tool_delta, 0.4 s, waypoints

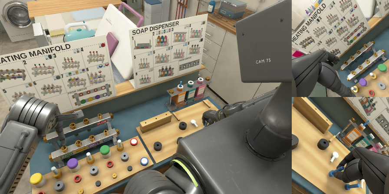R 303 730 561, 1 100 0, -46 0 89, 0, tips 13 31 104, 13 49 105, 5 37 60, -8 34 53, -18 33 48. L -253 462 335, 0 100 0, 46 0 -89, 81, tips 13 10 103, 18 -89 104, 3 -90 105, -11 -90 102, -24 -88 86. Base. Camera 794, 1 69 72, 100 -1 0

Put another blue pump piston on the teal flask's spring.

R477579446500500500500t500505498i501495498m500500498r500501497l500501498 L500500500 B500500500
